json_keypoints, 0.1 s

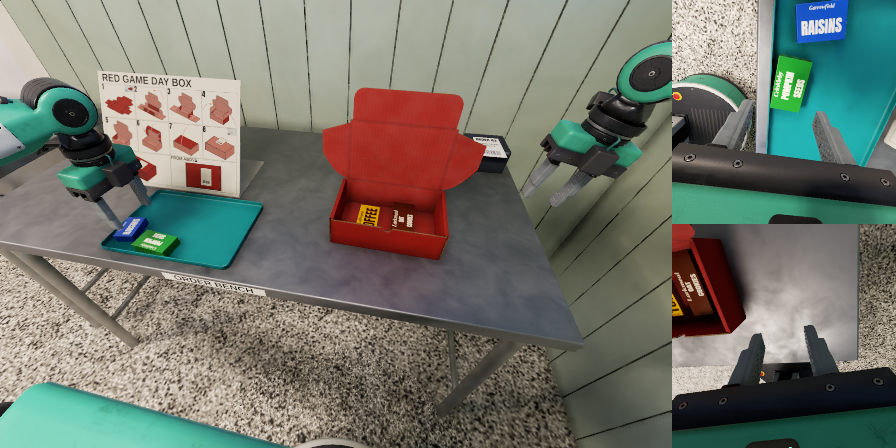R 605 -267 184, 1 21 -98, -3 -98 -21, 43. L 465 512 124, -1 0 -100, 100 -7 -1, 65. Base. Head 12 44. Camera 134 18 500, 70 15 -70, 21 -98 0
{"right": {"points": [604.4, -291.7, 301.6, 606.1, -236.0, 190.7, 604.6, -298.0, 177.6]}, "left": {"points": [465.6, 511.5, 244.4, 507.2, 509.0, 124.1, 422.3, 514.9, 124.7]}, "base": [0.0, 0.0, 0.000], "head": [0.208, 0.768]}

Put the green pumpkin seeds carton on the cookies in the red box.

{"right": {"points": [604.6, -291.7, 301.5, 606.3, -236.0, 190.6, 604.7, -298.0, 177.5]}, "left": {"points": [466.2, 511.9, 239.8, 507.7, 509.3, 119.5, 422.8, 515.2, 120.1]}, "head": [0.209, 0.767]}
